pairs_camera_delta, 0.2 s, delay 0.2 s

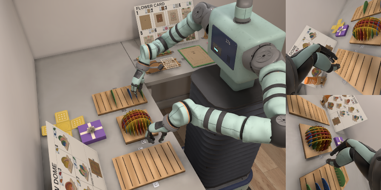R -25 -16 1297, -1 71 71, -60 56 -57, 6, tips 13 26 104, 13 53 106, 5 37 62. L 53 172 1013, 4 75 66, 99 8 -15, 13, tips 13 -26 104, 18 -52 105, 3 -52 105. Base. Camera 972, -4 -75 -66

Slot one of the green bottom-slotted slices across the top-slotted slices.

R: position x=+2 y=-55 z=+62 rotation rx=-3.6 ry=+17.6 rz=+18.7 grip=+1 thumb thumb_x=+0 thumb_y=+0 thumb_z=+0 index index_x=+0 index_y=+0 index_z=+0 middle middle_x=+0 middle_y=+0 middle_z=+0 | L: position x=+0 y=+0 z=+0 rotation rx=-0.1 ry=+0.0 rz=-0.1 grip=+1 thumb thumb_x=+0 thumb_y=+0 thumb_z=+1 index index_x=+0 index_y=+0 index_z=-1 middle middle_x=+0 middle_y=+1 middle_z=+0 | base forward=+0 left=+0 turn_left=+0.0
